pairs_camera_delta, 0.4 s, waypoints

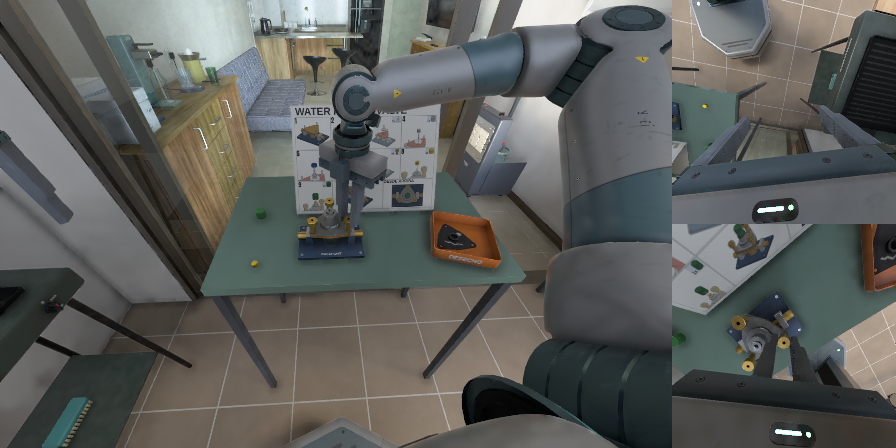R 29 -13 551, 0 74 67, 76 44 -48, 23. L -476 1 340, 0 74 68, -93 25 -28, 128. Camera 468, 0 -74 -68

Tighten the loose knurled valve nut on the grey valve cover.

R: position x=-1 y=+0 z=+0 rotation rx=+0.4 ry=+0.9 rz=+0.8 grip=+15 | L: position x=+0 y=+0 z=+0
